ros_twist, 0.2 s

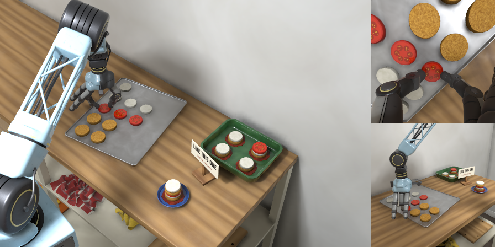R 633 516 894, -1 1 -100, -84 54 1, 32, tips 0 -29 176, 30 125 157, 0 26 178, -30 125 157. Base. Camera -40 -786 2195, 46 54 -70, 76 -64 1

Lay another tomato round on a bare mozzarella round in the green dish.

twist: {linear: {x: 0.000, y: 0.000, z: 0.000}, angular: {x: 0.00, y: 0.00, z: 0.00}}
gripper: {position: 0.015}
thumb: {thumb_x: 0.000, thumb_y: 0.005, thumb_z: -0.005}
index: {index_x: 0.000, index_y: -0.031, index_z: 0.026}
middle: {middle_x: 0.000, middle_y: -0.023, middle_z: -0.008}
ring: {ring_x: 0.000, ring_y: -0.015, ring_z: 0.014}
cmd_vel: {linear: {x: 0.000, y: 0.000}, angular: {z: 0.00}}
